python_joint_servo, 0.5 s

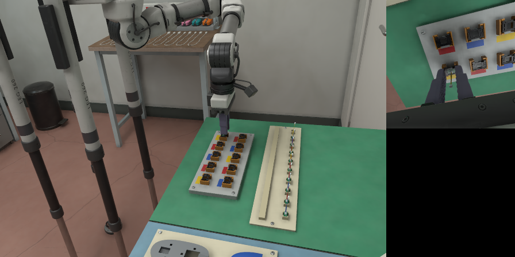R joints -49 97 101 137 94 77 93, 555 -98 849, 1 0 -100, 0 -100 0, 18. Torso joints 637. Base. Camera 752 -934 1346, -29 82 -50, 95 29 -8
arm.servo_j([-0.861, 1.695, 1.768, 2.386, 1.637, 1.350, 1.620])
arm.gripper.move(0.018)
torso.move(0.637)
base.move(0.000, 0.000, 0.000)

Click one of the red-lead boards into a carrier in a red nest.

arm.servo_j([-0.729, 1.738, 1.657, 2.145, 1.485, 1.412, 1.739])
